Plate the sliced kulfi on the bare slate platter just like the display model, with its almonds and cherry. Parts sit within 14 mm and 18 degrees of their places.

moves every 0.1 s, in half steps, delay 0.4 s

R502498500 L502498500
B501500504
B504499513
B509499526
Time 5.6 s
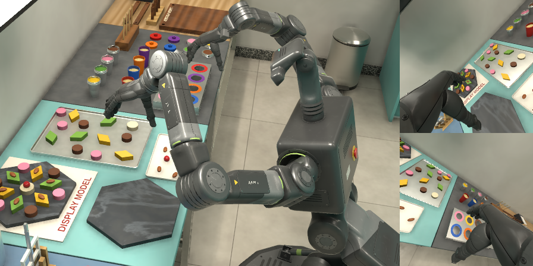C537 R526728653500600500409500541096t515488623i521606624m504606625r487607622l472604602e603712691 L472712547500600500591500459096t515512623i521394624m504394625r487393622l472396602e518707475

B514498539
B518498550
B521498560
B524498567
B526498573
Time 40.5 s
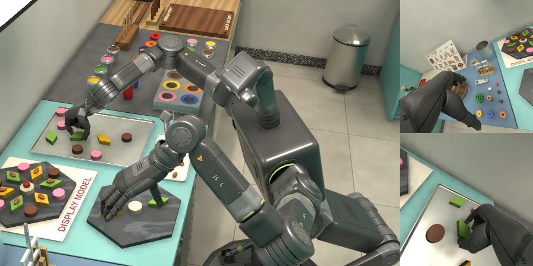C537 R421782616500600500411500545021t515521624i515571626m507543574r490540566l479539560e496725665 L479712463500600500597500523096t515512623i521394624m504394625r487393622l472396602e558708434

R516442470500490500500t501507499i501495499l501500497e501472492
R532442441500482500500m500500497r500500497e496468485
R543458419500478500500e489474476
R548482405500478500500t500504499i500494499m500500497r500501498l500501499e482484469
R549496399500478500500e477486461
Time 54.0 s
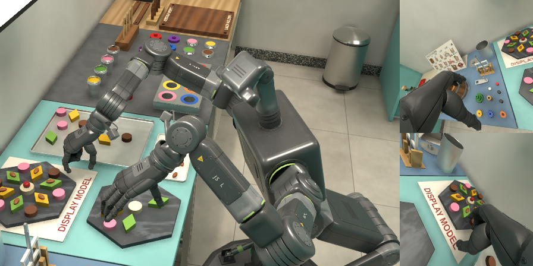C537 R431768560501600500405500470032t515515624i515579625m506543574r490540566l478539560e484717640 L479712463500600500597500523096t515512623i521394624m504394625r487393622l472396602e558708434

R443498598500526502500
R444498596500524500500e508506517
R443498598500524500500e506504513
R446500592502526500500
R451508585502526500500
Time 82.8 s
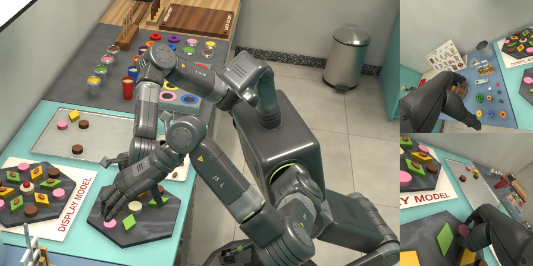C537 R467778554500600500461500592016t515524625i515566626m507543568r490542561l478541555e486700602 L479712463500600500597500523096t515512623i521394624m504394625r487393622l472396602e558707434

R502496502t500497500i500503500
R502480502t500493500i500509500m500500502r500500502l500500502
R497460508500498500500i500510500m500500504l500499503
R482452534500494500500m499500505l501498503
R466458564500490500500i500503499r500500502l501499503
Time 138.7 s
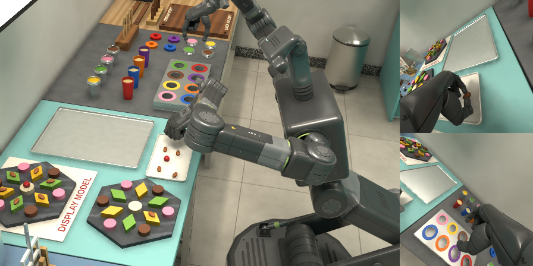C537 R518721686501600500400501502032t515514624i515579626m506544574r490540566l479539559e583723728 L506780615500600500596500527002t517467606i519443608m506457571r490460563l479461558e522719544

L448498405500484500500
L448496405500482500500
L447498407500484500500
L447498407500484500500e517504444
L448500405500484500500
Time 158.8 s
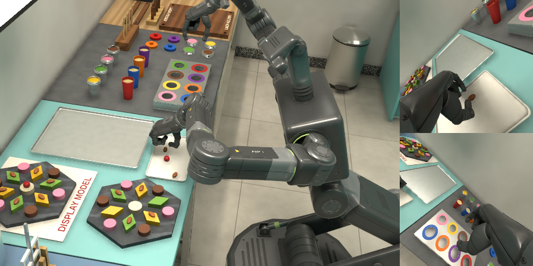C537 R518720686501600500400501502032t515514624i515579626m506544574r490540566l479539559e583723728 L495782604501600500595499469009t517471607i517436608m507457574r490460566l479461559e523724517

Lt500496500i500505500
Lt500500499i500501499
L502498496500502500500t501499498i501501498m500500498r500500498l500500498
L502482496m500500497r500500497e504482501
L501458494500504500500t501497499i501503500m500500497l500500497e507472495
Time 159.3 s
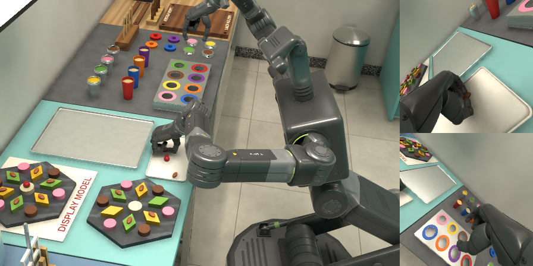C537 R518720686501600500400501502032t515514624i515579626m506544574r490540566l479539559e583723728 L495787604500600500595500469003t517468607i518442608m507457574r490460566l479461559e523727517

L493432479500514500500i500503500m500500497r500500497
L483428458500524500500l500499498
L469442430502530500500t500498499m500499498r500499498
L461470410500532500500
L456490402500534500500e541520416
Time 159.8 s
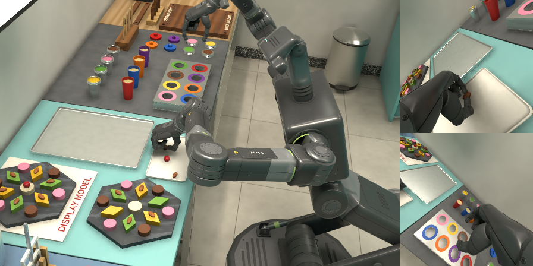C537 R517720686501600500400501502032t515514624i515579626m506544574r490540566l479539559e583723728 L495783603500600500595500468002t518467606i519443607m507457571r490460564l479461557e524724516

L456496402500534500500e542522425
L458498400500532500500e541528433
L458498398500532500500e537528444
L456498398500534500500
L454498399500534502500
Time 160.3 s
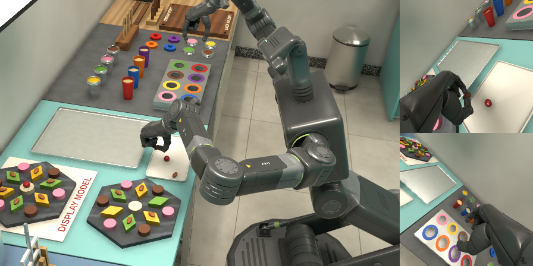C537 R518720686501600500400501502032t515514624i515579626m506544574r490540566l479539559e583723728 L486772586501600500583499445002t518467607i519443608m507456569r490459561l479460555e532724497

L456500398500534502500
L456498400500534502500
L456498400500534500500
L456498402498534500500e491510511
L459502406498534502500e481506520
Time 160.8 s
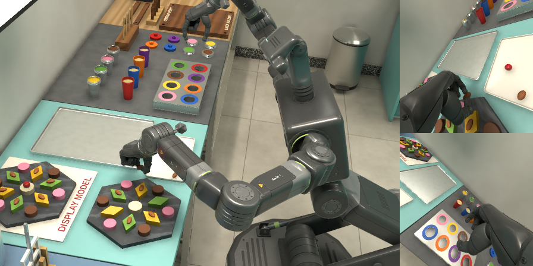C537 R518720686501600500400501502032t515514624i515579626m506544574r490540566l479539559e583723728 L475772560501600500564500423002t518467607i519443608m507456569r490459561l479460555e541731483

L462508415500532502500e474508529
L474522438500524500500
L486532464498516500500
L496528485498508502500
L501514496
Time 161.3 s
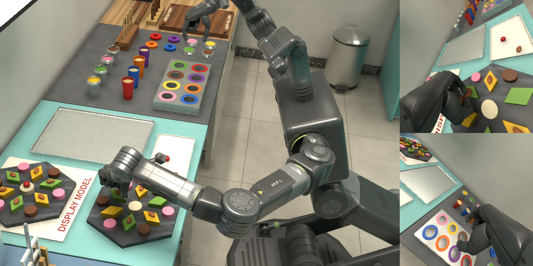C537 R517721686501600500400501502032t515514624i515579626m506544574r490540566l479539559e583723728 L463773534500600500539500408002t518467607i519443608m507456569r490459561l479460555e540735483

L502502498
hold
hold
hold
hold
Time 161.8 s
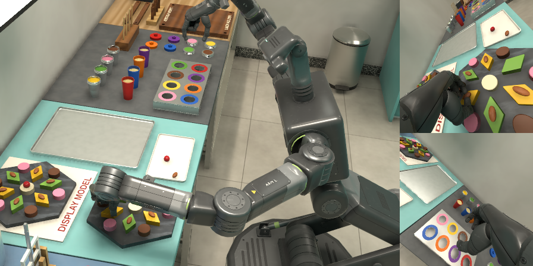C537 R517721686501600500400501502032t515514624i515579626m506544574r490540566l479539559e583723728 L459779526500600500526500404002t518467607i519443608m507456569r490459561l479460555e537739487

L502498500
L502498502
Li500504498
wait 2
L502502498t499499500i500502499
L502504498t500500499i500499500
Lt500501500
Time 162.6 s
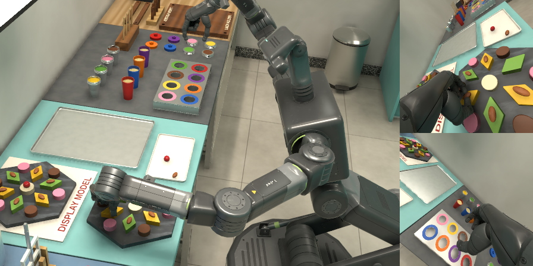C537 R518720686501600500400501502032t515514624i515579626m506544574r490540566l479539559e583723728 L459779526500600500527500404002t518467607i518443608m507456569r490459561l479460555e537739487

Lt501502500i500498500
L502498500t501503500i500498499
L502496500t500504501i499497500
L502482500t499507502i499491500m500500502r500500502l500500501
L506466503t499504500i499492500m500501503l500501502
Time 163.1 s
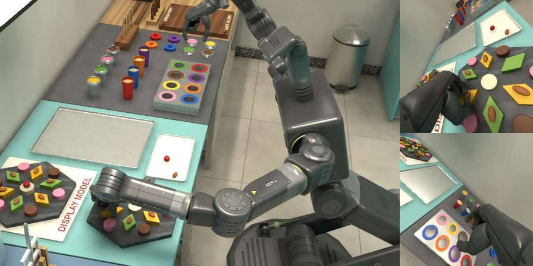C537 R518720686501600500400501502032t515514624i515579626m506544574r490540566l479539559e583723728 L459780526500600500527500404003t518467606i518442609m507456569r490459561l479460555e537739487

L525460523500492500500m500501504l500501503
L549466546500482500500m500500504r500500502
L564480565500476500500e542486455
L572490572500472500500r500500502l501500501e539486461
L573496576502472500500e534490468
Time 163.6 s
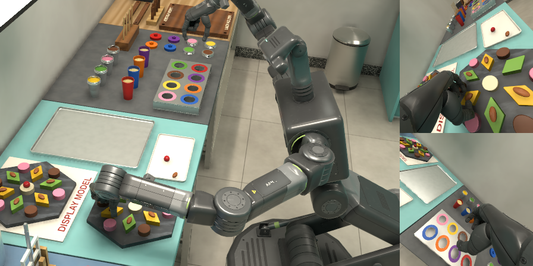C537 R517720686501600500400501502032t515514624i515579626m506544574r490540566l479539559e583723728 L459777526500600500527500404014t517474608i517434608m507456570r490459563l478460556e537738487

L573498576502472500500e527490477
L573500576502472498500l500500501e518482488
L573496576500472498500e509480495
L575496576500472500500
L573500574500472500500
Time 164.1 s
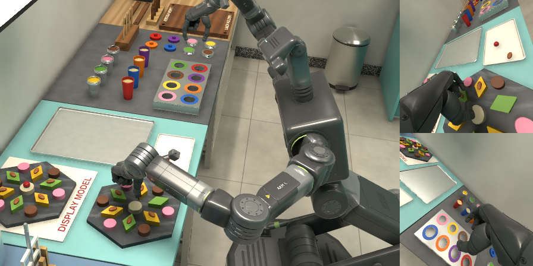C537 R518720686501600500400501502032t515514624i515579626m506544574r490540566l479539559e583723728 L474772542500600499546500411015t517474607i517432608m507456574r491459565l479461559e547734477

L570502571502472500500
L564508565502470498500
L548518548502470498500
L530526530500472498500
L514522514
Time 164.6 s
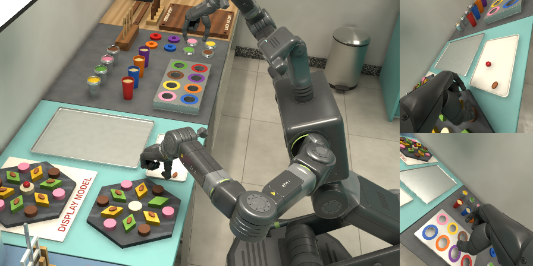C537 R518721686501600500400501502032t515514624i515579626m506544574r490540566l479539559e583723728 L493772561499600499566500425015t517474607i517432608m507456574r491459565l479461560e549730476

L506512503500494500500
L502504498
hold
hold
hold
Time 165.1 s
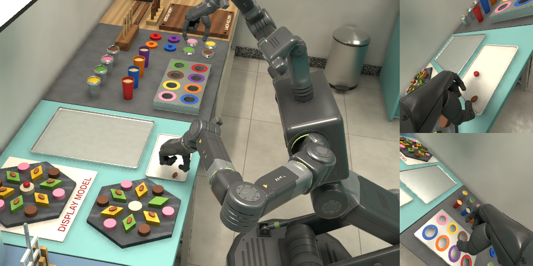C537 R518721686501600500400501502032t515514624i515579626m506544574r490540566l479539559e583723728 L503777573500600500581499442015t517474607i517432608m507456574r491459565l479461560e543728481

L502522498t500495500i500505500e500504498
L502542498
L502546498i500505500
L500536498i501505500
L500518498t500499500i501505500
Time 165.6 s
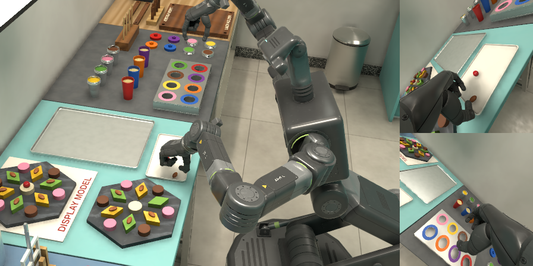C537 R518720686501600500400501502032t515514624i515579626m506544574r490540566l479539559e583723728 L503778573500600500582500442015t517474607i517432608m507456574r491459565l479461560e543729481

Lt500498500i501505500
Lt500497500i500505500
L502502498t500496500i500505500
Lt501500499i500501499
L502498496t501499498i501502498m500500498r500500499l500500498
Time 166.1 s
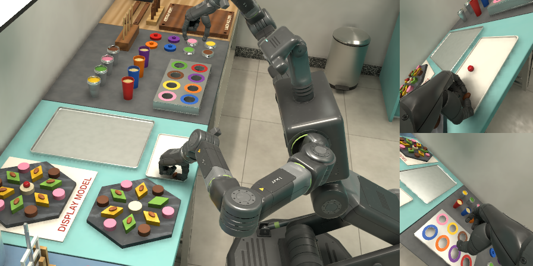C537 R518720686501600500400501502032t515514624i515579626m506544574r490540566l479539559e583723728 L503787572500600500581500442006t517469607i518441608m507456574r491459565l479461560e542733481

L502482496m500500497r499500497
L502460496500502500500t500497499l500500497
L498442488502514500500i500503500m500500497r500500497
L493436475500528500500
L486446452500534500500m500500497r500499498l501499498
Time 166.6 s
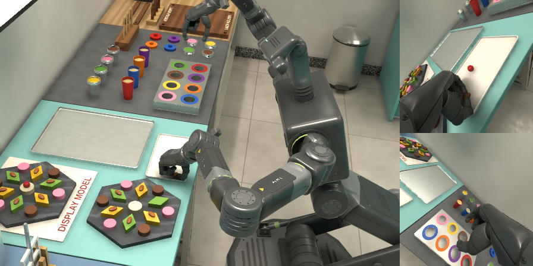C537 R517721686501600500400501502032t515514624i515579626m506544574r490540566l479539559e583723728 L503787572500600500581500442003t518468606i519443607m507456573r491459565l479461559e543733481

L480462435500536500500
L475480424502536500500e545510463
L474492420500538500500
L474498418500538500500
L474500420500538500500
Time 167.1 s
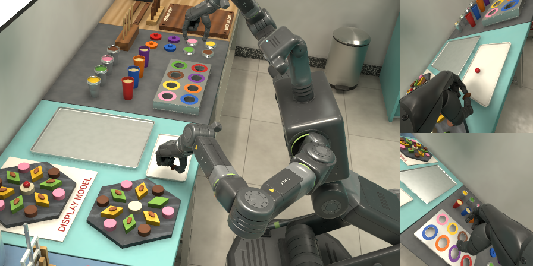C537 R518720686501600500400501502032t515514624i515579626m506544574r490540566l479539559e583723728 L501774566500600500569499428002t517467607i519443608m507456569r490459561l479460556e548729477

L475504426500536500500
L480512437500536502500
L487524456500528502500
L493530475498518500500
L497524490498508500500
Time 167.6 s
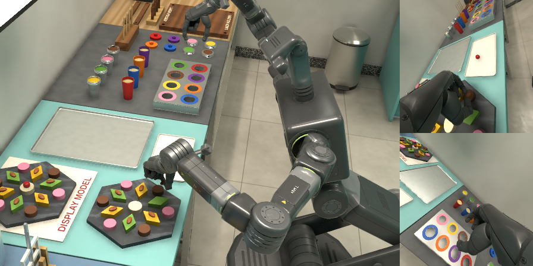C537 R518720686501600500400501502032t515514624i515579626m506544574r490540566l479539559e583723728 L494772545501600500542500409002t517467607i519443608m507456568r490459561l479460555e557733469

L500514498
hold
hold
hold
L502502498t500499500i500502499
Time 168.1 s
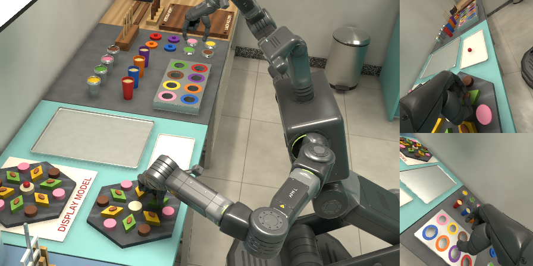C537 R517720686501600500400501502032t515514624i515579626m506544574r490540566l479539559e583723728 L491778537500600500525500403002t517467607i519443608m507456568r490459561l479460555e557737469

L502504498t501500500i500501500
Lt500501500i500499500
L502500500t500502500i500498500
Lt500503500i500497499
L502496500t500504501i500497500
L502480500t499508499i499490499m500500502r500500502l500500502e498488502
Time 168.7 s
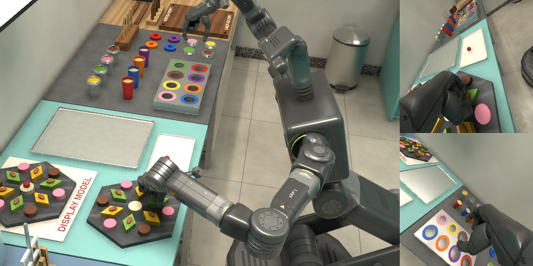C537 R518720686501600500400501502032t515514624i515579626m506544574r490540566l479539559e583723728 L491780537500600500526500403003t518467607i518443609m507456568r490459561l479460555e557738469

L501464506t499509499i498489499m500500504e493482505
L504460535500502500500t499505499m500500505e480482514
L508468567500504500500i499496500r500500502l500500502e465486524
L511482592500504500500m499500502r500500502e456486533
L512490600500504500500r500500502e451488540
